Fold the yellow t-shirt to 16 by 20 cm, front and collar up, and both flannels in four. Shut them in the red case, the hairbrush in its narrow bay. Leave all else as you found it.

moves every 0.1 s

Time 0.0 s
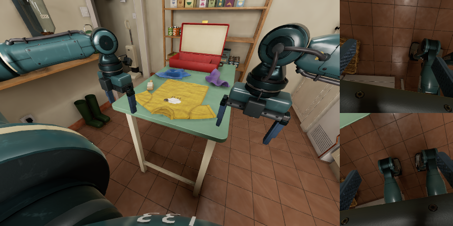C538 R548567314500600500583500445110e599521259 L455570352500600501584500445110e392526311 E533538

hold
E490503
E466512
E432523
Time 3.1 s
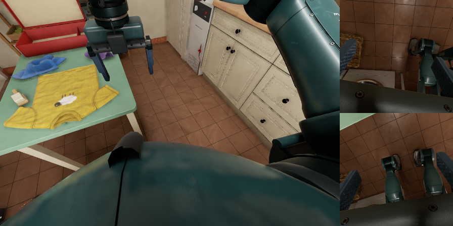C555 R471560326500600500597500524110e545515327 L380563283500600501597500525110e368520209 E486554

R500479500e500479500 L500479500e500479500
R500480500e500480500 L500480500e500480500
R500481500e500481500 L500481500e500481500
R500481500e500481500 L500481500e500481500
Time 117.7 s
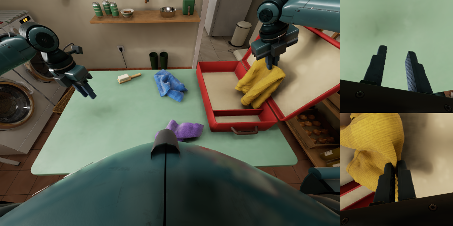C554 R594576361553585503585447504006e607523298 L418594338509600500595492469028e374548274 E497554

E416483
E402481
E411482
E439488
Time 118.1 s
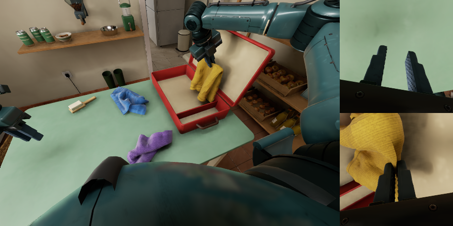C550 R541577386548585522577447535006e576524332 L385595300508600504599492507028e368549224 E476550

hold
hold
hold
hold
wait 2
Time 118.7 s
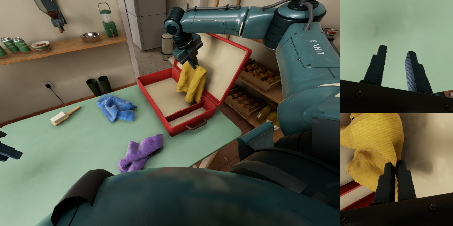C549 R529577389546585526574447541006e568524337 L380595291508600504599492514028e369549215 E471549

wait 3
R503500502501500497500
R507500504503500494500e497496500
R510500506505500491500
R512500507506500490500
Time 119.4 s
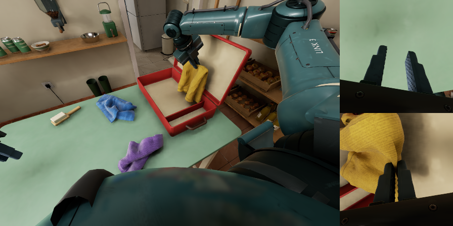C549 R531577390551581528571442539006e567523337 L380595291508600504599492514028e369549215 E471549

R511501506505500491500
R509500505504500493500
R505499503502500495500
R502500501501500498500
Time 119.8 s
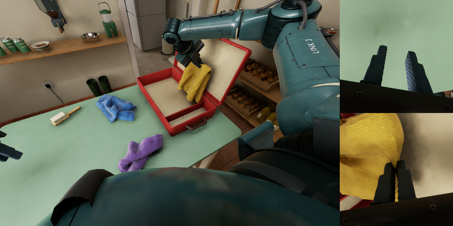C549 R535577393561572533563431535006e566524338 L380595291508600504599492514028e369549215 E471549

hold
hold
hold
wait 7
R498502499
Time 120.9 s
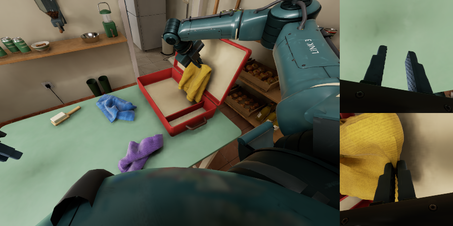C549 R536577393561572533563431535006e566524338 L380595291508600504599492514028e369549215 E471549

R497505498500500501500
R496507497499500501500
R495507497499500501500
R494508497499500501500
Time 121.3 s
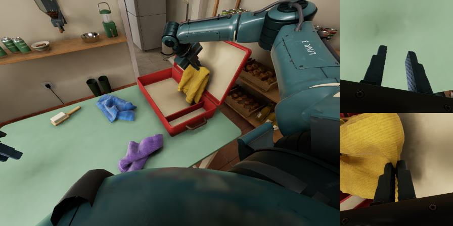C549 R534580391560573533564432535006e565525338 L380595291508600504599492514028e369549215 E471549

R493509496499500502500
R492509495499500503500
R490508495499500503500
R487509494498500504500
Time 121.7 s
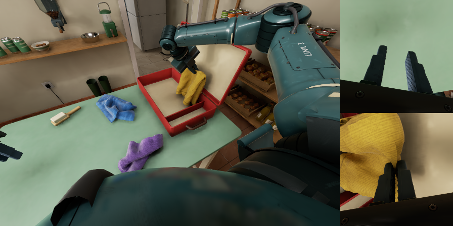C549 R530584389557576531567435537006e564527339 L380595291508600504599492514028e369549215 E471549

R485510492498500504500
R485510491497500504500
R484510491497500504500e494501501
R484511491497500505500e494500501
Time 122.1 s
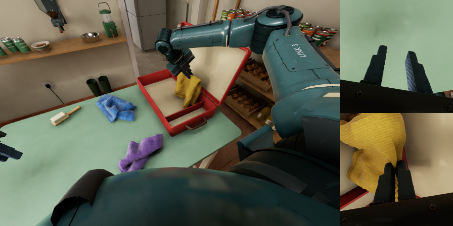C549 R523588386552581528571441539006e562528340 L380595291508600504599492514028e369549215 E471549

R484512491498500505500
R484512491497500505500
R484512492497500506500
R485511492497500505500
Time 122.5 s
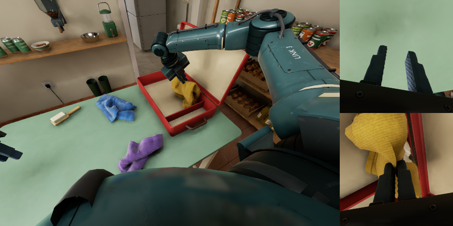C549 R517593383546585525575448541006e559530340 L380595291508600504599492514028e369549215 E471549

R486511492498500505500
R486509493498500504500
R488508493498500504490
R490508494498500504500
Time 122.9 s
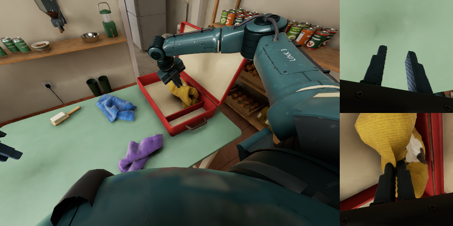C549 R512597379541588522578453543005e557532341 L380595291508600504599492514028e369549215 E471549

R491508495498500503500
R492506496498500503500
R493505496
R494505496499500502500
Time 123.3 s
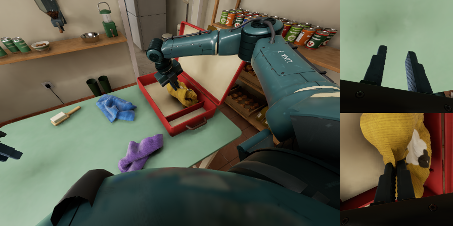C549 R508600377537591520579458544005e556533341 L380595291508600504599492514028e369549215 E471549

R494505497499500502500
R497503498499500502500
hold
R500500500
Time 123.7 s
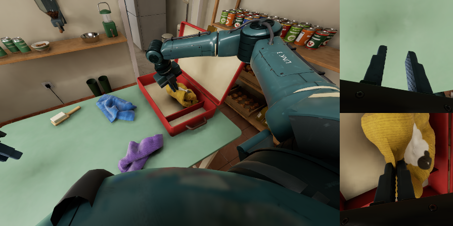C549 R507601377535591519580460544005e556534341 L380595291508600504599492514028e369549215 E471549

hold
hold
R502496501500500501500
R504492502499500502500
R505489503499500502500
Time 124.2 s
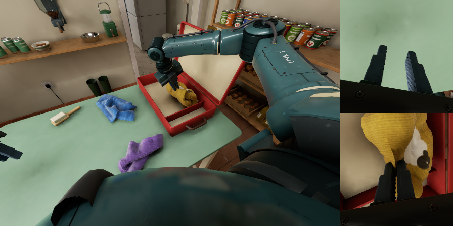C549 R508599377534592519581461544005e557534341 L380595291508600504599492514028e369549215 E471549

R505488503499500503500
R505486504498500503500
R506484504498500503500
R506482504498500504500e510490497
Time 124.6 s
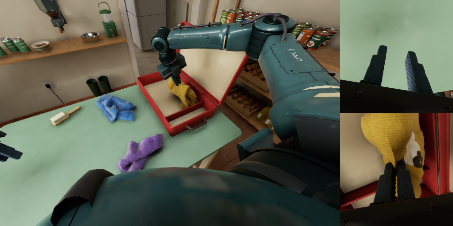C549 R510593378531594517582465545005e561532340 L380595291508600504599492514028e369549215 E471549

R506479503497500505500
R504477502497500505500
R502475501497500505500
R500473501497500506500
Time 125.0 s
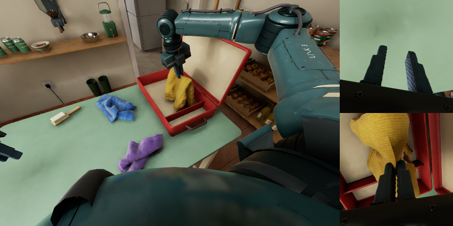C549 R511582379523597513585474547005e565528339 L380595291508600504599492514028e369549215 E471549

R499473500496500507500
R498473499496500508500
R497474498496500507500
R497475498496500507500
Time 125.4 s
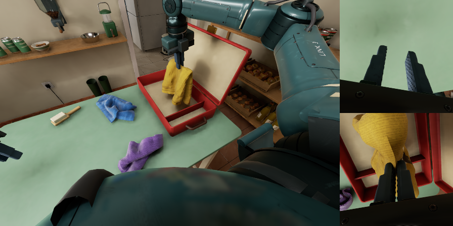C549 R510571379513599507587486548005e568525338 L380595291508600504599492514028e369549215 E471549

R496476498496500506500
R496479498497500506500
R495482497497500505500e500492498
R496484498498501504500
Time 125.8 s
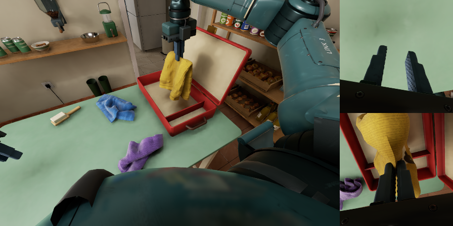C549 R509563378504600503587495548005e569522337 L380595291508600504599492514028e369549215 E471549

R496486498498500504500
R496488498498500503500
R497490498498500503500
R497494498
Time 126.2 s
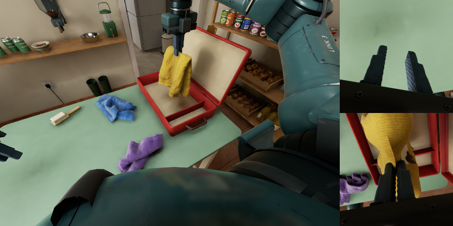C549 R507558377500600500588500548005e568521337 L380595291508600504599492514028e369549215 E471549

R499498499
hold
hold
hold
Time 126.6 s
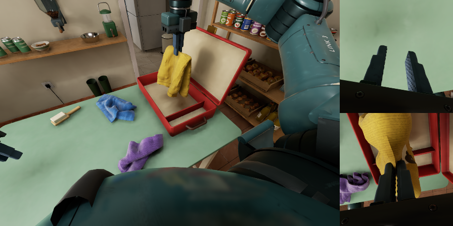C549 R507558377500600500588500548005e568521337 L380595291508600504599492514028e369549215 E471549

hold
hold
hold
R499499499500497500500
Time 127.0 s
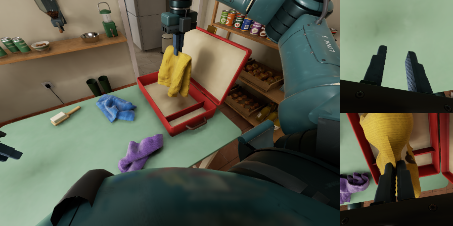C549 R507558377500600500587500548005e568521337 L380595291508600504599492514028e369549215 E471549

R497499499500495500500
R496498498500493500500
R496499498500493500500
R497499498500493500500
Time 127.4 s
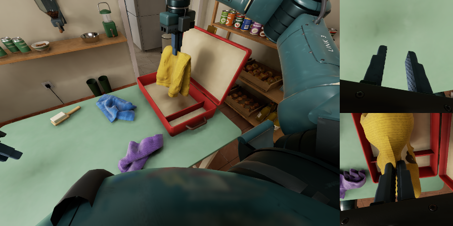C549 R506557376500600500583500556005e567520337 L380595291508600504599492514028e369549215 E471549

R497499498500493500500
R496498498500492501500
R496498498500492501500
R496498498500492500500
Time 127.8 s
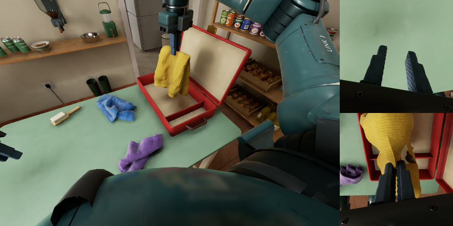C549 R504557376500600500575500566005e566521337 L380595291508600504599492514028e369549215 E471549

R496499497500492500500
R495499497500491500500
R495498497500490500500
R495498498500490500500
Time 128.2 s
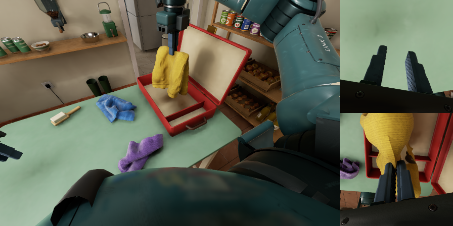C549 R502556374500600500566500575005e565520337 L380595291508600504599492514028e369549215 E471549

R495498498500490500500
R495499497500489500500
R495498496500488500500e497496500
R494498496500487500500
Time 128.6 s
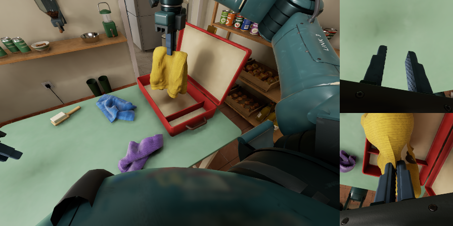C549 R500556373500600500555500584005e564520338 L380595291508600504599492514028e369549215 E471549

R494498497500487500500
R494499497500487500500
R494499497500486500500
R493499496500485500500
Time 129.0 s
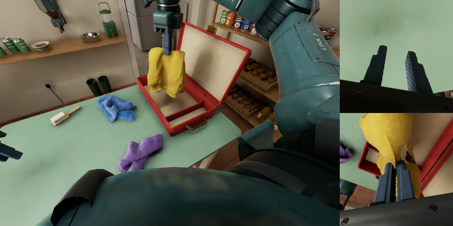C549 R497555372500600500535500594005e562520338 L380595291508600504599492514028e369549215 E471549

R493499496500485500500
R493499496500485500500
R493500496500484500500
R492500495500483500500
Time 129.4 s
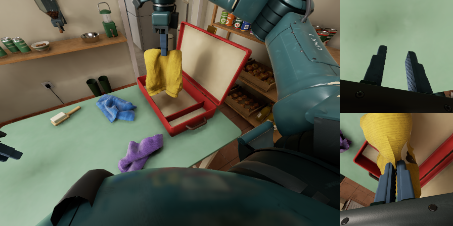C549 R494555370500600500513500599004e560520338 L380595291508600504599492514028e369549215 E471549

R492500495500483500500
R492500496500483500500e495497500
R491500496500482500500
R491499495500482500500
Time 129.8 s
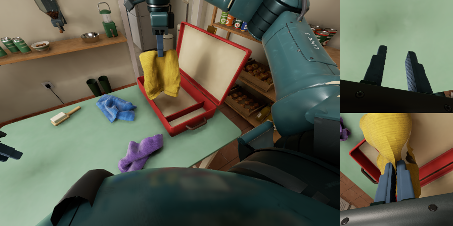C549 R491555368500600500490500600004e557520339 L380596291508600504599492514028e369549215 E471549

R492500495500481500500
R492500495501481500500
R491500495501481500500
R491500495500481500500
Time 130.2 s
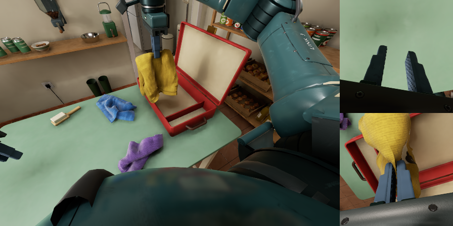C549 R488555366500600501463499593004e555520339 L380596291508600504599492514028e369549215 E471549

R492500496500480500500
R492500496500480500500
R492500495500482500500
R495500497500489500500e497497499
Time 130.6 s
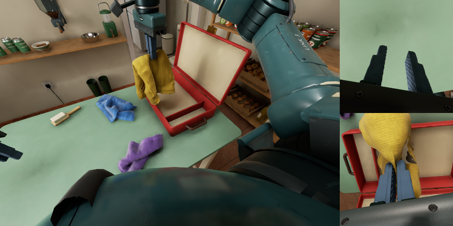C549 R484555364500600501437500578004e552521340 L380596291508600504599492514028e369549215 E471549

hold
hold
hold
hold
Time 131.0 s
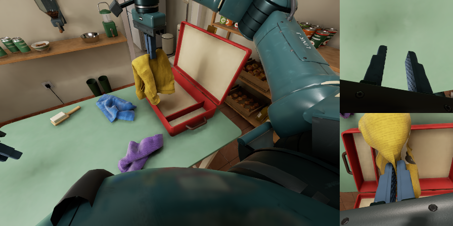C549 R484555364500600501436500577004e552520339 L380595291508600504599492514028e369549215 E471549

R497500498500491500500
R494500497500483500500
R492500496500481500500
R493500496500481500500
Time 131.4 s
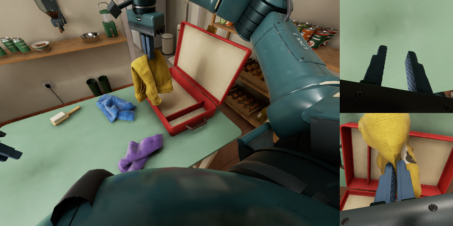C549 R481555363500600500421500561004e550520339 L380595291508600504599492514028e369549215 E471549

R493500496500481500500
R494500496500481500500
R494500496500481500500
R494501497500482500500
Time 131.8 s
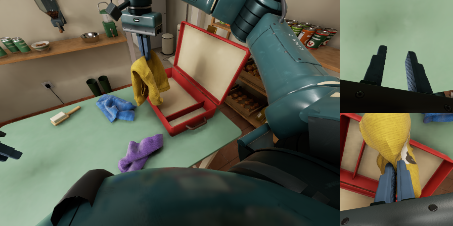C549 R479555362500600500409500540004e548521340 L380595291508600504599492514028e369549215 E471549

R494501497500482500500e495498500
R495501497500483500500
R495500497500483501500
R495501497500483501500
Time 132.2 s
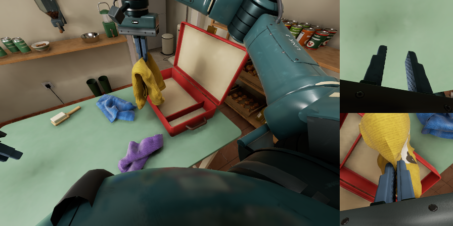C549 R477555360499600500401499513004e546521340 L380596291508600504599492514028e369549215 E471549

R495501497500484500500
R496502497500485500500
R496502498500486500500
R496501498500486500500
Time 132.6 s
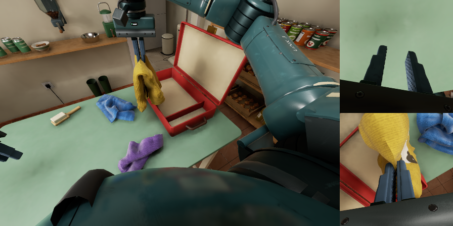C549 R475556359500600500400500491004e545522340 L380596291508600504599492514028e369549215 E471549

R496501498501486500500
R496501498501487500500
R496502498500488500500
R496502498500488500500
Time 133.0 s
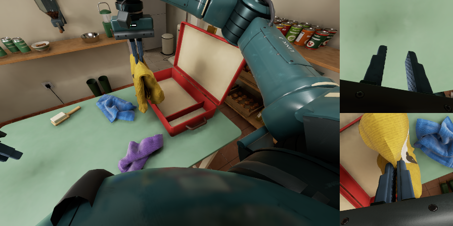C549 R473557358500600500404500473004e543523340 L380596291508600504599492514028e369549215 E471549

R497502498500489500500e499497499
R497501498500489500500
R497501498500490500500
R497502498500491500500
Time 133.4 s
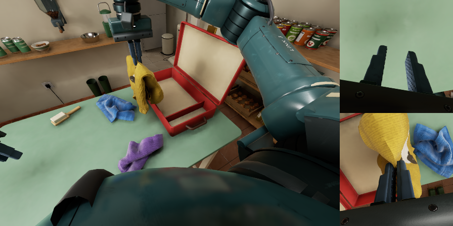C549 R472557358500600500408500460004e542522340 L380595291508600504599492514028e369549215 E471549

R498502499500492500500
R498502499500494500500
R497504499500497500500
R497507498
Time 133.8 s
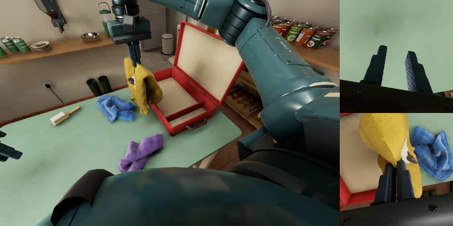C549 R471559357500600500412500452004e541523340 L380595291508600504599492514028e369549215 E471549

R498510498
R498512499
R498513499
R498513499500499500500
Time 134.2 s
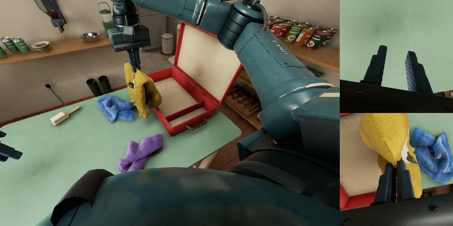C549 R470564356500600500412500452004e541525340 L380595291508600504599492514028e369549215 E471549

R498512499
R498511499
R498507499
hold
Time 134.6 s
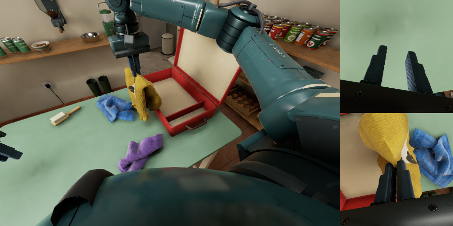C549 R469568356500600500412500452004e541528341 L380595291508600504599492514028e369549215 E471549

hold
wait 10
R496499497
R492499495
R489499494
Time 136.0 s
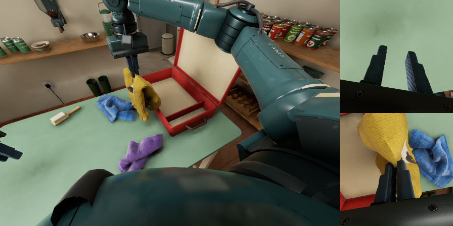C549 R467567355500600500413500452004e540527341 L380595291508600504599492514028e369549215 E471549

R490499494
R491499494
R492499495
R493500496
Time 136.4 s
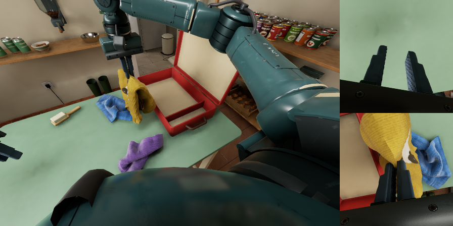C549 R463567353500600500413500452004e536527340 L380595291508600504599492514028e369549215 E471549

R495501497
R498505499
R501510500
R503513502
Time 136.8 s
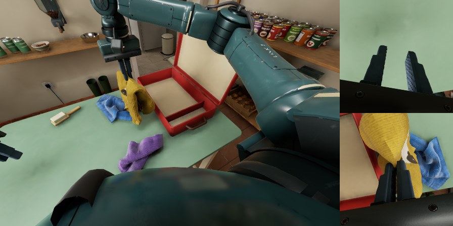C549 R462569352500600500413500452004e535528340 L380595291508600504599492514028e369549215 E471549

R504513503e506502501
R508510504e509500501
R512506506e511502502
R516503509
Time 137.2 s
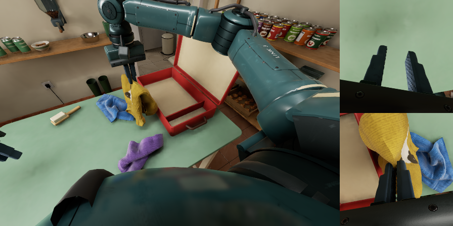C549 R465574354500600500412500452004e539529341 L380595291508600504599492514028e369549215 E471549

R519503511
R521504512500500499500
R522504512
R521504512
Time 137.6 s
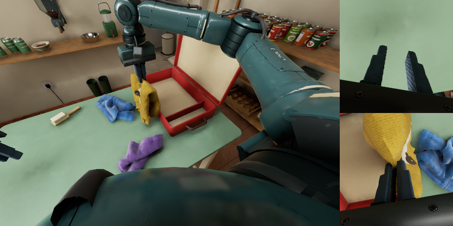C549 R474575358500600500412500452004e546531342 L380596291508600504599492514028e369549215 E471549

R520505511
R519506510
R518507510
R517507510
